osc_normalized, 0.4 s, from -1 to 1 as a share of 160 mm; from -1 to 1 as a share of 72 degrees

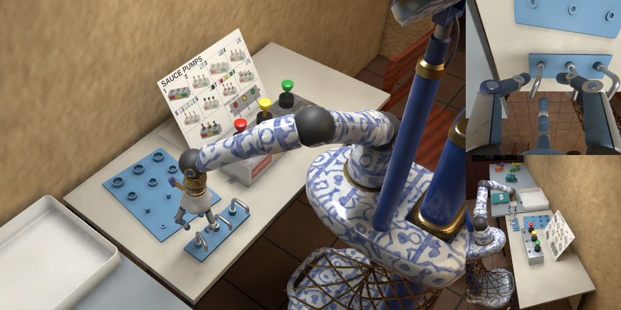R 358 440 922, 0 0 -100, -49 -87 -1, 50, tips 0 -33 147, 28 16 147, -29 17 146. Base. Camera -317 1070 2153, 45 -53 -72, -77 -64 -1

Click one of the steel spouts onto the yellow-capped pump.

[0.015, 0.004, -0.101, -0.005, 0.005, 0.109, 0.45, 0.000, 0.032, 0.000, -0.029, -0.020, 0.003, 0.029, -0.014, -0.004, 0.000, 0.000, 0.000]
